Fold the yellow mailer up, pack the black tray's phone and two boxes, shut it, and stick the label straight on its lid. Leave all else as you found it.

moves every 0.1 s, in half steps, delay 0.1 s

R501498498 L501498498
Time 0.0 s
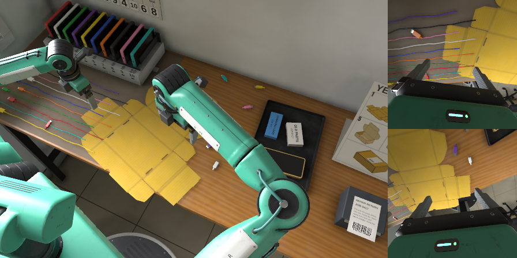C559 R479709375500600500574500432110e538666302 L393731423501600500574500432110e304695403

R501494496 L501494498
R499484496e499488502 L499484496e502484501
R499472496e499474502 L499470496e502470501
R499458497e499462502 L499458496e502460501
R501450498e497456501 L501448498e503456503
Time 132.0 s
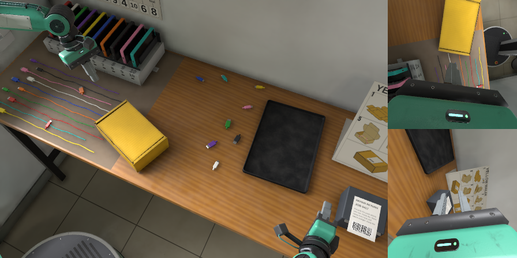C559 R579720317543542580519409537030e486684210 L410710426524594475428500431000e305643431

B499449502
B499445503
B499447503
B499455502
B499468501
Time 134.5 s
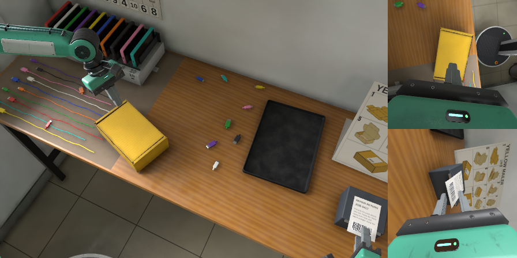C559 R608743307538542582518409538030e511699209 L432710401524594476428500430000e327644405

hold
R498496499500500500470
hold
hold
hold
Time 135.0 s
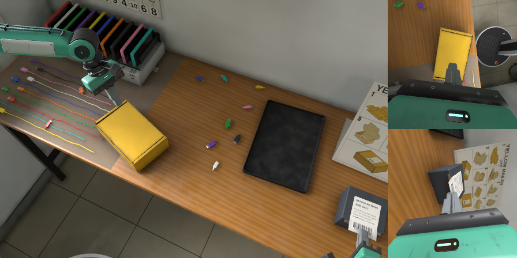C559 R608741307538541583518409537001e511699210 L432710401524594476428500430000e327643405

hold
hold
R493496496
R492480493
R490456486
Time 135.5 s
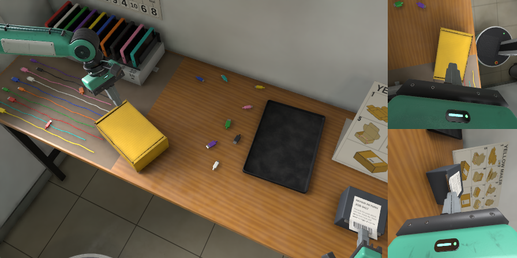C559 R608740307538542582518409538000e511698208 L432710401524594476428500430000e327644405

R488436479
R483428474e506456456
R479424468e503452446
R465430465e498452436
R445442469497502501500
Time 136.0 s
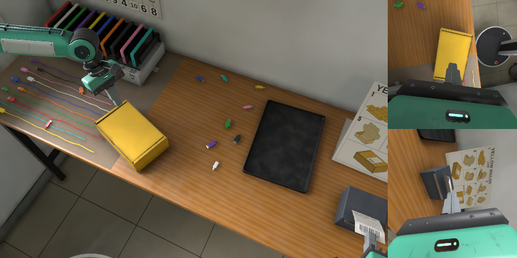C559 R604724300539542582518409538000e512688196 L432710401524594476428500430000e327643405

R422458494495504503500
R405472520494504504500
R400482537494504506500
R401488539492506506500
R398490542492506506500
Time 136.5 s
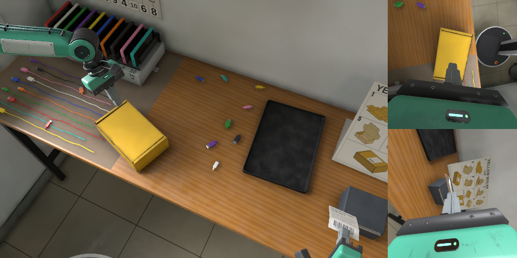C559 R582716302541548578523412542000e511673182 L432710401524594476428500430000e327643405

R393488543492506506500
R391486542492508506500
R391486544492508506500
R393488545492506506500e512500533
R393488545492506506500
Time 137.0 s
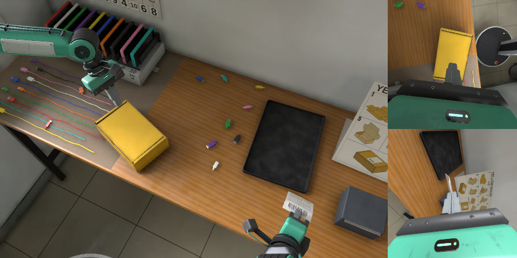C559 R554713314544556571530417547000e511672182 L432710401524594476428500430000e327643405

R393488545492508506500
R391486542492508506500
R391488542492506506500
R393490545492506504500
R395496550497506501500e513508590
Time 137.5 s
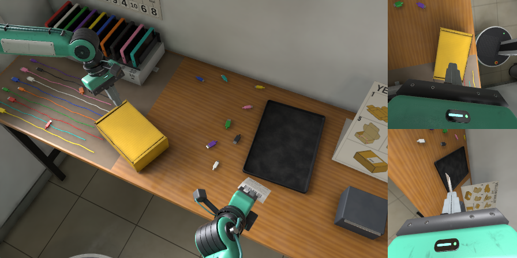C559 R526710326545563563537422551000e515673196 L432710401524594476428500430000e327644405

R399502553503508497500e508514597
R400508556509508492500
R399512558509506490500
R401512558512506489500
R401512558512506489500e479538617
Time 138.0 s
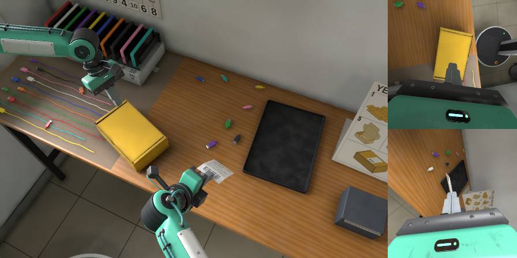C559 R499712341553557563536418545000e516678222 L432710401524594476428500430000e327643405

R402512556512506489500e473532615
R404510557512506489500
R402512556511506491500
R402512556511506491500
R402512556512506489500e434528613
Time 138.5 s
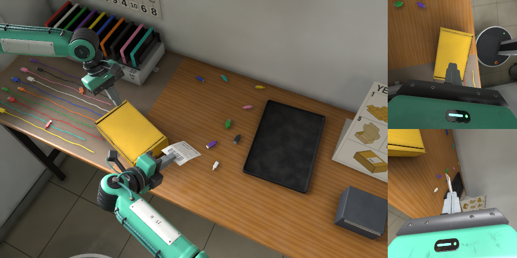C559 R472715357561545565530411533000e508688253 L432710401524594476428500430000e327643405

R402512556512506489500e427524609
R404512557512506489500e421524600
R407514560509506490500e415524592
R413516566506504494500e412522583
R420522573505502497500e413518573
